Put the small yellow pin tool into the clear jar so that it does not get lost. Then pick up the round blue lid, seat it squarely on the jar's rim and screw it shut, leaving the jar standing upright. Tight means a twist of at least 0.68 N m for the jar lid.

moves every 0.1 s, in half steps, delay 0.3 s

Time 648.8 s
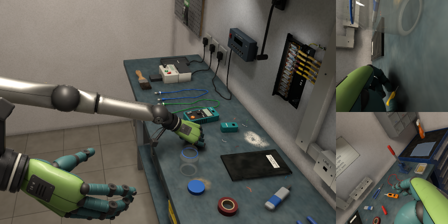C534 R471597349560541569569517430096t515488623i521606624m504606625r487607622l472604602e404622267 L532695489536578552417502555004t518467606i518439608m507457574r490460566l478461559e414635474

Lt500498500i501505500
Lt500497500i501505500
Lt500497500i501505500
Lt500501500i500501500
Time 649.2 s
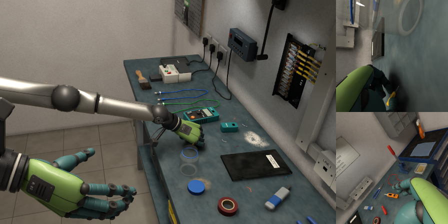C534 R471597349560541569569517430096t515488623i521606624m504606625r487607622l472604602e404622267 L532695489536578551417502555000t518465606i519444608m507457574r490460566l478461559e414635474

Lt500498498i500503498m500500499r500500499
Lt500497497i500504497m500500497r500500497l501500497
hold
Lt501495498i501504498m500500497r500500497
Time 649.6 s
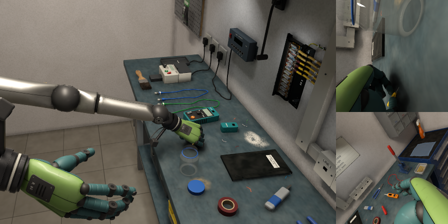C534 R471597349560541569569517430096t515488623i521606624m504606625r487607622l472604602e404622267 L532695489536578551417502555000t517465607i519446609m507457574r490460566l478461559e414635474

Lm500500497r500500497l500500498
Lm500500497r500500497l500500498
hold
Lm500500497r500500497l501499498
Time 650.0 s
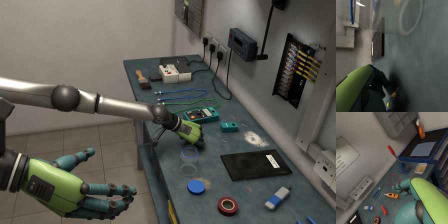C534 R471597349560541569569517430096t515488623i521606624m504606625r487607622l472604602e404622267 L532695489536578552417502555000t517465606i519446608m507456570r490460562l479461556e414635474

L500498500
L500492502
L500480502t500497499m500499498r499499499l500499499
L498470500t500498499i500503498m500499500r499498500l500499500
L496458499m500500501l500500501
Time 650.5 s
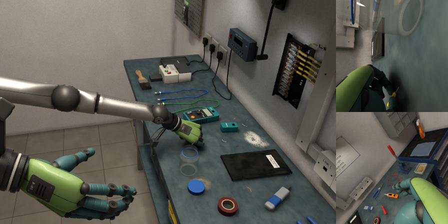C534 R471597349560541569569517430096t515488623i521606624m504606625r487607622l472604602e404622267 L532695489536578552417502555000t518465606i519446608m507456566r490460559l479460553e414635475

L492454500m500500502r500499501
L492462500t500497499i500502499m500500502r500500501
L492474498l500500501
L496486499
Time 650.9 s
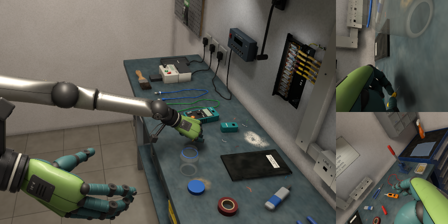C534 R471597349560541569569517430096t515488623i521606624m504606625r487607622l472604602e404622267 L531687489536578552417502555000t517465606i519447607m507456566r490458559l479459553e411634483

Li500502500
hold
Lt500499499i500502499
Lt500497499i500503499l501500499
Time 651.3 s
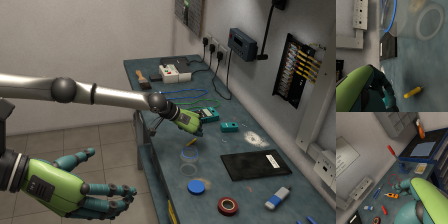C534 R471597349560541569569517430096t515488623i521606624m504606625r487607622l472604602e404622267 L530683489536578552417502555000t517462605i519448607m507456567r490459560l478459554e410633486

Lm500500499r500500499
L500502500t500498499i500501499
L500506500496498501500t500504501i499494500m500500502r500500502l500500502
L500512500491494502500t500509501i498486501r500500504l500500503
L498518500489492501500t500510500i498484501m500502505l500501503
L498522500487492503500t500509501m499501504r500500503l500500503
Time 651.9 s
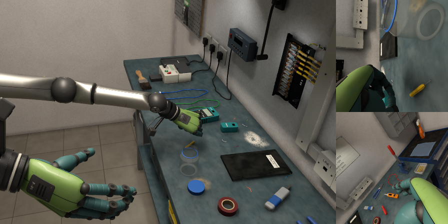C534 R471597349560541569569517430096t515488623i521606624m504606625r487607622l472604602e404622267 L530683489536578552417502555000t517461605i519450607m507456567r490459559l479459554e410633486

L500524500487492503500m499500505r500500502l500500502
L500524500487492501500r500500502l500500502
L500526500489492501500t500501500
L500524500493494502500r500501501
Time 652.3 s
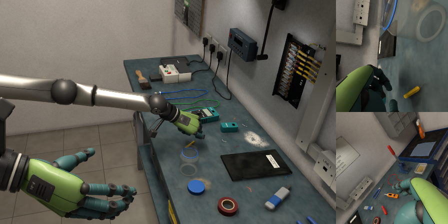C534 R471597349560541569569517430096t515488623i521606624m504606625r487607622l472604602e404622267 L529687489531583546413505550012t517472606i517433608m506457572r490459564l478460558e411634482

L500518500r500501501l501501501
L500516500498500500500
L500514500
L500510500
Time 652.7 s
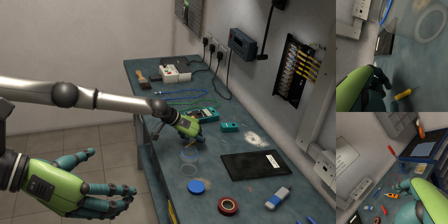C534 R471597349560541569569517430096t515488623i521606624m504606625r487607622l472604602e404622267 L529692488528586542411507545014t517473606i517432608m506457574r490459566l478460559e412635479

hold
hold
Lt500498500i500502500
Lt500495500i500505500
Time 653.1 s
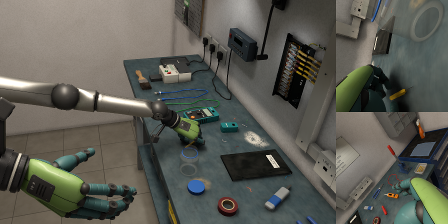C534 R471597349560541569569517430096t515488623i521606624m504606625r487607622l472604602e404622267 L529695488528586541411508545014t517474606i517432608m506457574r490460566l479461560e413635478

hold
Li501505500
Li501505500
Lt500499500i501505500
Lt500498500i500505500
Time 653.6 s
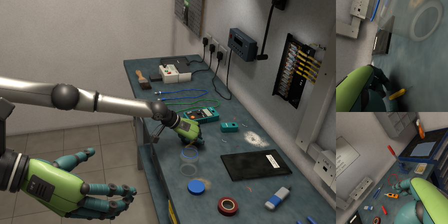C534 R471597349560541569569517430096t515488623i521606624m504606625r487607622l472604602e404622267 L529695488528587541411508545008t517469606i518436608m506457574r490460566l479461560e413635478

Lt500497500i500505500
Lt500497500i500505500
Lt500497500i501506500
Lt500497500i501505499
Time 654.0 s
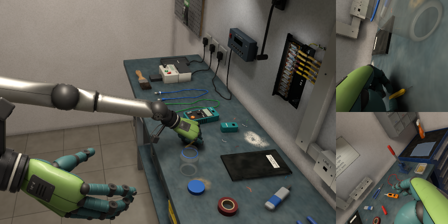C534 R471597349560541569569517430096t515488623i521606624m504606625r487607622l472604602e404622267 L529695488528587541411508545002t517467607i518442608m506457574r490460566l479461560e413635478

Lt500501500i500501499
Lt500499498i500503498m500500499r500500499l500500499
Lt501497497i501504497m500500497r500500497l500500497
Ll501500497
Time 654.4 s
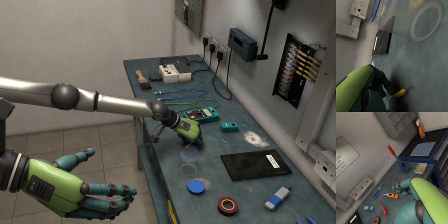C534 R471597349560541569569517430096t515488623i521606624m504606625r487607622l472604602e404622267 L529695488529586541411508545000t517465607i519446609m506457574r490460566l479461560e413635478

Lt501496498i501505498m500500497r500500497
Lm500500497r500500497l501499497
L495500503500494502500m500500497
L490500506498486501500t500496498m500500497r500500497l500500498
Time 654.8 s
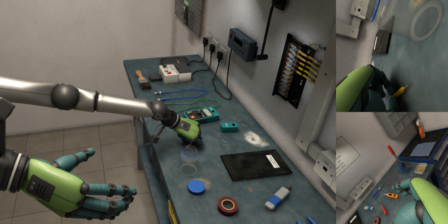C534 R471597349560541569569517430096t515488623i521606624m504606625r487607622l472604602e404622267 L529695488529586541411508545000t518465606i519447608m506456571r490460563l479461557e413635478

L485500509496482501500m500500497r500500497l500500498
L483500510493478502500
L481500510493474502500m500500497r500499498
L479500509493472502500m500499498l500499499
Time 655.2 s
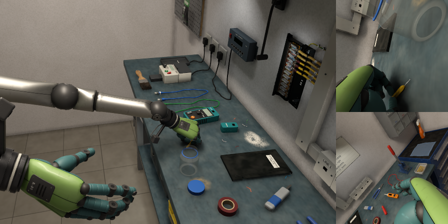C534 R471597349560541569569517430096t515488623i521606624m504606625r487607622l472604602e404622267 L527695489524588542408508537000t518465606i519447608m506456567r490460560l479460554e411636481

L477500509491470502500
L477500509491468504500r499498499l500499499
L478500505491470504500
L479500501493472504500
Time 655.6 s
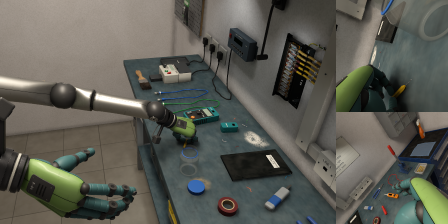C534 R471597349560541569569517430096t515488623i521606624m504606625r487607622l472604602e404622267 L523695491515590541402508520000t518465606i519447608m506456565r490459558l479460553e409638484

L481500501493472504500
L484500498493474502500
L486502499495480503500
L488502499496484501500t500497499i500503498
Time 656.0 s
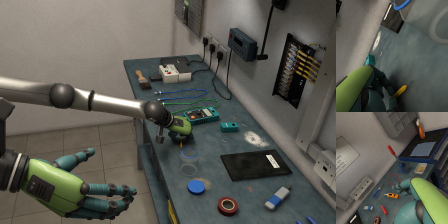C534 R471597349560541569569517430096t515488623i521606624m504606625r487607622l472604602e404622267 L517695492504593537400506497000t518465606i519447608m506455565r490458557l478459552e408639485

L492500498498490501500t500499499i500501499
Lt500501500i500499500
hold
Lt500503500i500498500
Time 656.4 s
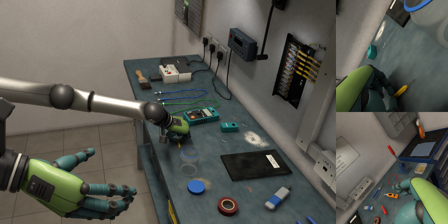C534 R471597349560541569569517430096t515488623i521606624m504606625r487607622l472604602e404622267 L514695492498594534402504482000t517465607i519448608m506455565r490458557l478459552e408640485

Lt500506500i499491500m500501503r500502502l500501502
Lt500506501i499490500m500502504r500501504l500501504
Lt500502500i499492500m500500503l500501503
Lt500499500m500500506r500500502
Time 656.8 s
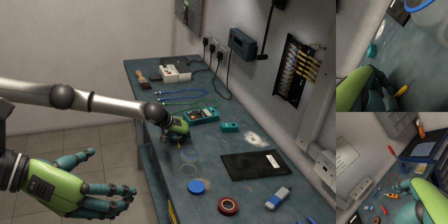C534 R471597349560541569569517430096t515488623i521606624m504606625r487607622l472604602e404622267 L514695491497594534402504481004t517469606i519444608m506456565r490458558l478459552e408640484

L500496502494500499500t500502500i499495500m500500506r500500502l500500502
L500492502486500499500t500503500m500500505r500500502e496492517
L499488504478502497500r500500502
L500484506472502497500r500500502l501500502
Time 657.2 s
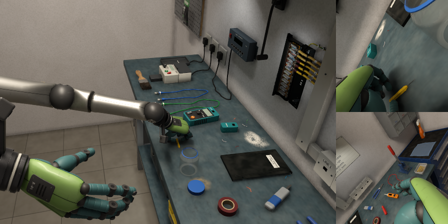C534 R471597349560541569569517430096t515488623i521606624m504606625r487607622l472604602e404622267 L514695491497594533402504482009t517471607i518436608m506457571r490459561l478460555e408640484

L500488506468500496500r500500502
L500492506466500496500r500500502
L499496504466502496500
L499496504466500496500r500501501l500501501
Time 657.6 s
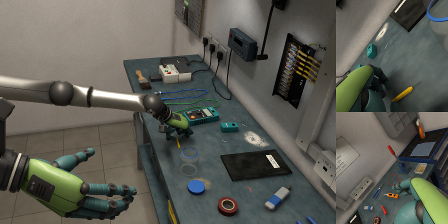C534 R471597349560541569569517430096t515488623i521606624m504606625r487607622l472604602e404622267 L514692492499599516402502482015t518474607i517432608m506457574r490459564l478460558e406638488

L499496506466500496500
L499496506468502494500
L499498504474500496500
L500500502482500498500
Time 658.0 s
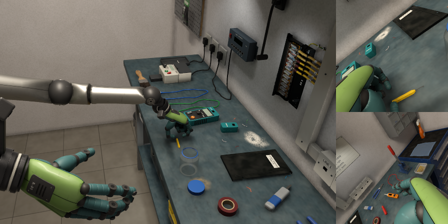C534 R471597349560541569569517430096t515488623i521606624m504606625r487607622l472604602e404622267 L514691492503599487402501481015t518474607i517432608m506456574r490460566l478461559e404639491

L500500500488500499500
L500500500
L500500500500500500500
hold
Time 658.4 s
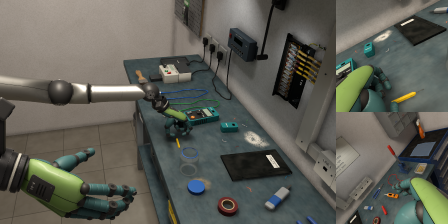C534 R471597349560541569569517430096t515488623i521606624m504606625r487607622l472604602e404622267 L514691492506596473402501482015t517474607i517432608m506456574r490460566l478461560e403640492

hold
L500500500
L500502500500502500500t500499500i500501500
L500506500498504500500t500497499i501503499m500500499r500500499l501500499
L498510500498506501500t500498500i500502500m500500501r500500501l501500500
L499512498496508501500t500499499i500502499m500500501r500500501
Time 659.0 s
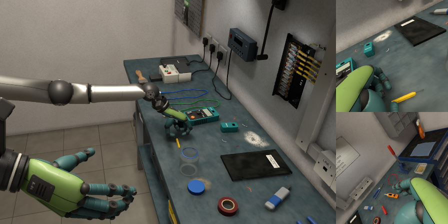C534 R471597349560541569569517430096t515488623i521606624m504606625r487607622l472604602e404622267 L514691492506596473402501482015t517474607i517432608m506456574r490460566l478461560e404640492

L499512498t500497499i500503499m500500498r500499498l500499498
L499510498t500501500i500501500m500499500r500499500l500499500
L500510500500502500500t500499500i500502500m500500499r500500499
L500512500t500500501i500499501m500500501r500501501l500501501
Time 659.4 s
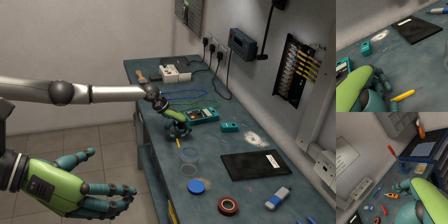C534 R471597349560541569569517430096t515488623i521606624m504606625r487607622l472604602e404622267 L514693491504595470401500486011t518472606i517435607m506457575r490460566l479461559e405639490

L500512500m500500501
L500512500r500500501
L500510500
L500510500
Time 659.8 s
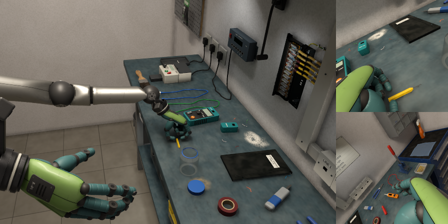C534 R471597349560541569569517430096t515488623i521606624m504606625r487607622l472604602e404622267 L514695491504595470401500487010t517471606i518436608m506457573r490460565l478461559e405640489

L500500500
hold
hold
hold
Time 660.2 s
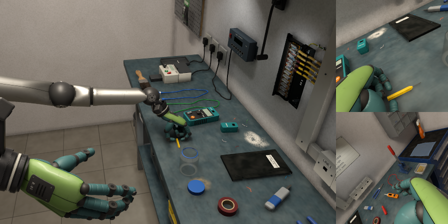C534 R471597349560541569569517430096t515488623i521606624m504606625r487607622l472604602e404622267 L514696491504595470401500487010t518470606i518435608m506456574r490460566l478461559e406639488

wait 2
Lt500495500i500505500
hold
Li501505500
Li501505500
Li501505500
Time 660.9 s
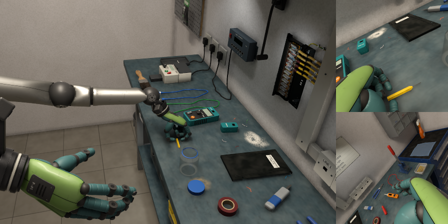C534 R471597349560541569569517430096t515488623i521606624m504606625r487607622l472604602e404622267 L514696491504595470401500487007t518468606i518437608m506456574r490460566l478461559e406640488

Lt500499500i500505500
Lt500498500i500505500
Lt500497500i501505500
Lt500501499i500501499
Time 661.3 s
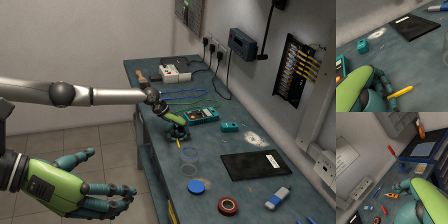C534 R471597349560541569569517430096t515488623i521606624m504606625r487607622l472604602e404622267 L514696491504595470401500487001t518465606i519442608m506456574r490460566l478461559e406640488

Lt500498498i500503497m500500498r500500498l501499499
Lt500497498i500503497m500500497r500500497l501499497
Lm500500497
Lt500496499m500500497r500500497l501500497
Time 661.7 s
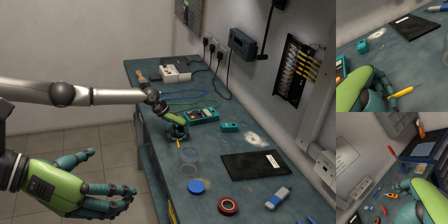C534 R471597349560541569569517430096t515488623i521606624m504606625r487607622l472604602e404622267 L514696491504595470401500487000t518465607i519446609m506456574r490460566l478461559e406639488

Lt500497499i500502500m500500497r500500497l500500498
Lt500498499m500500497l500500498
L500498500m500500497r500499498l500499499
L500496500m500500499
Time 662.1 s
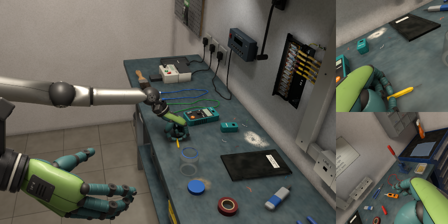C534 R471597349560541569569517430096t515488623i521606624m504606625r487607622l472604602e404622267 L514696491504595470401500487000t517464606i519446607m506456570r490460562l479460556e406640488

L500488500t501497499
L500476500
L500462498504500499500
L502446492511504497500
